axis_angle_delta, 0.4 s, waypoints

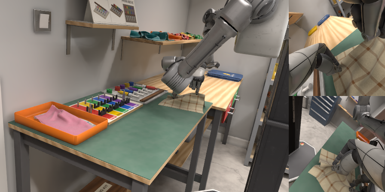R 302 -143 82, 0 2 -100, 0 100 2, 0, tips 15 30 134, 20 42 131, 7 49 68, -11 47 60. L 434 -174 29, 0 0 -100, 7 100 0, 0, tips 17 -40 135, 18 -54 135, 7 -48 68, -11 -46 61. Base. Camera 6 1169 434, 40 -87 -29, -89 -45 11

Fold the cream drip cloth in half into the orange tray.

right position: 0.0 0.1 0.6; rotation: -0.76 0.24 0.60 0.8; thumb: 0.3 3.0 -1.1; index: 0.3 -1.7 -1.0; middle: 0.0 -0.1 0.1; ring: 0.0 0.0 0.0
left position: 0.4 0.3 2.6; rotation: 0.01 0.05 1.00 1.9; gripper: 0.0; thumb: 0.4 -3.1 -1.4; index: 0.6 3.0 -1.6; middle: 0.0 0.0 0.0; ring: 0.0 0.0 0.0
base: 0.0 0.0 0.0
